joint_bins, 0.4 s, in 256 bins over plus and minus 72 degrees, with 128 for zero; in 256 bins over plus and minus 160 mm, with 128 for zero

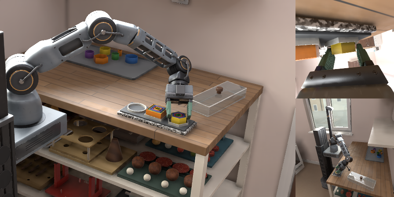R joints 45 53 71 -48 78 -56, 344 -475 53, -64 -39 -66, 51 -86 0, 61. Torso joints 469. Base. Camera -1087 -1095 827, 80 42 -42, 49 -87 7

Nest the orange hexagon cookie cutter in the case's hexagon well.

128 127 128 128 129 127 162 128 128 128 128
